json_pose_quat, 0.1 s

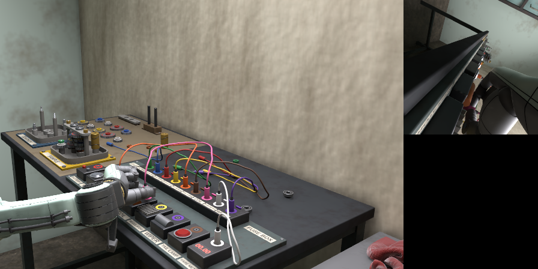R 392 -343 63, 91 -36 -20, 37 93 0, 0, tips 22 43 128, 25 66 131, 8 54 76, -13 52 68. Base. Camera -471 -829 476, 89 36 -27, 38 -93 2
{"arm": {"position": [0.392, -0.343, 0.063], "rotation": [0.619, 0.147, 0.762, -0.118], "gripper": 0.000, "thumb": [0.022, 0.043, 0.128], "index": [0.025, 0.066, 0.131], "middle": [0.008, 0.054, 0.076], "ring": [-0.013, 0.052, 0.068]}, "base": [0.000, 0.000, 0.000]}

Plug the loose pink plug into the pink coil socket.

{"arm": {"position": [0.392, -0.345, 0.052], "rotation": [0.618, 0.149, 0.763, -0.118], "thumb": [0.027, 0.066, 0.115], "index": [0.030, 0.043, 0.115]}}
